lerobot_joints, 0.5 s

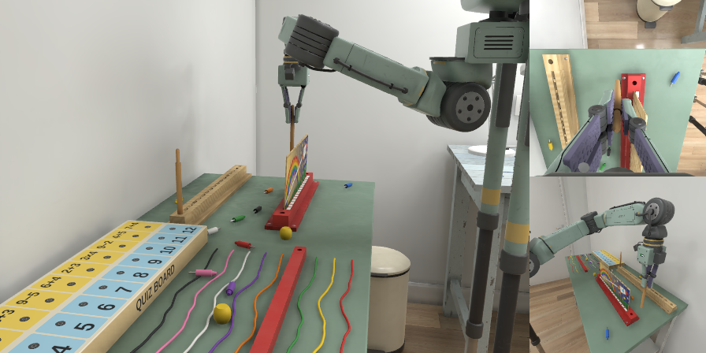R joints -23 112 81 101 -112 -94 10, 641 -248 962, 1 -1 -100, -100 0 -1, 9. Torso joints 611. Base. Camera 395 1236 1145, 21 -95 -23, -98 -22 0
{"j1.pos": -23.4, "j2.pos": 111.7, "j3.pos": 80.9, "j4.pos": 101.0, "j5.pos": -112.4, "j6.pos": -93.8, "j7.pos": 10.1, "grip.pos": 7, "t1.pos": 610.7, "forward.pos": 0.0, "left.pos": 0.0, "turn_left.pos": 0.0}

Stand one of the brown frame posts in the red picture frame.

{"j1.pos": -26.3, "j2.pos": 107.5, "j3.pos": 77.6, "j4.pos": 110.8, "j5.pos": -110.8, "j6.pos": -94.6, "j7.pos": 2.9, "grip.pos": 0, "t1.pos": 611.1, "forward.pos": 0.0, "left.pos": 0.0, "turn_left.pos": 0.0}
